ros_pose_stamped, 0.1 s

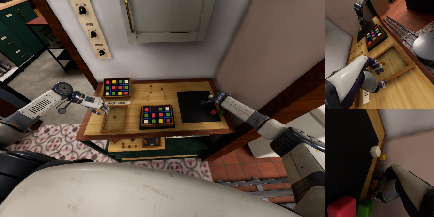R 668 -320 29, -2 -59 -81, 100 -2 0, 22, tips 15 22 124, 15 72 125, 6 44 74, -10 40 66, -22 39 60. L 412 459 69, 0 0 -100, -32 95 0, 25, tips 14 -27 124, 24 -67 125, 7 -67 126, -10 -40 66, -21 -39 60. Base. Camera 122 15 644, 57 11 -81, 20 -98 0
right_pose: {position: {x: 0.6678, y: -0.3197, z: 0.0289}, orientation: {x: 0.679, y: 0.665, z: -0.223, w: 0.216}}
right_gripper: {position: 0.0215}
right_thumb: {thumb_x: 0.0147, thumb_y: 0.0215, thumb_z: 0.1244}
right_index: {index_x: 0.0147, index_y: 0.0724, index_z: 0.1254}
right_middle: {middle_x: 0.0065, middle_y: 0.0437, middle_z: 0.0739}
right_ring: {ring_x: -0.0097, ring_y: 0.0401, ring_z: 0.0661}
right_little: {little_x: -0.0217, little_y: 0.0391, little_z: 0.0595}
left_pose: {position: {x: 0.4122, y: 0.4593, z: 0.0694}, orientation: {x: -0.161, y: 0.987, z: 0.000, w: 0.001}}
left_gripper: {position: 0.0253}
left_thumb: {thumb_x: 0.0145, thumb_y: -0.0267, thumb_z: 0.1243}
left_index: {index_x: 0.0237, index_y: -0.0671, index_z: 0.1254}
left_middle: {middle_x: 0.0068, middle_y: -0.0670, middle_z: 0.1256}
left_ring: {ring_x: -0.0097, ring_y: -0.0399, ring_z: 0.0663}
left_little: {little_x: -0.0212, little_y: -0.0388, little_z: 0.0598}
base: {forward: 0.0000, left: 0.0000, turn_left: 0.000}

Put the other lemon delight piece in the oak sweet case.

right_pose: {position: {x: 0.6666, y: -0.3198, z: 0.0235}, orientation: {x: 0.681, y: 0.664, z: -0.223, w: 0.216}}
right_gripper: {position: 0.0140}
right_thumb: {thumb_x: 0.0147, thumb_y: 0.0264, thumb_z: 0.1244}
right_index: {index_x: 0.0147, index_y: 0.0675, index_z: 0.1254}
right_middle: {middle_x: 0.0064, middle_y: 0.0440, middle_z: 0.0733}
right_ring: {ring_x: -0.0098, ring_y: 0.0401, ring_z: 0.0662}
right_little: {little_x: -0.0215, little_y: 0.0391, little_z: 0.0596}
left_pose: {position: {x: 0.4120, y: 0.4592, z: 0.0696}, orientation: {x: -0.161, y: 0.987, z: 0.000, w: 0.001}}
left_gripper: {position: 0.0256}
left_thumb: {thumb_x: 0.0146, thumb_y: -0.0265, thumb_z: 0.1243}
left_index: {index_x: 0.0237, index_y: -0.0677, index_z: 0.1254}
left_middle: {middle_x: 0.0068, middle_y: -0.0671, middle_z: 0.1256}
left_ring: {ring_x: -0.0098, ring_y: -0.0399, ring_z: 0.0656}
left_little: {little_x: -0.0210, little_y: -0.0387, little_z: 0.0598}
